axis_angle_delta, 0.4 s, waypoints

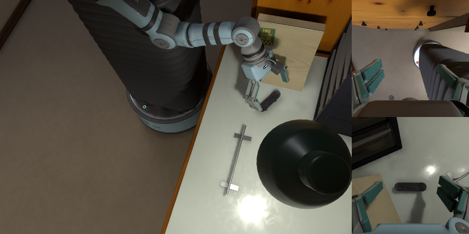R 542 -244 817, 47 -27 -84, -50 -87 0, 120. L 252 289 962, 0 0 -100, 0 -100 0, 120. Camera 516 -680 1645, -26 32 -91, 93 32 -16

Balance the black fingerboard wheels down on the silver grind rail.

right position: -0.4 0.2 -4.4
left position: 0.0 0.0 0.0
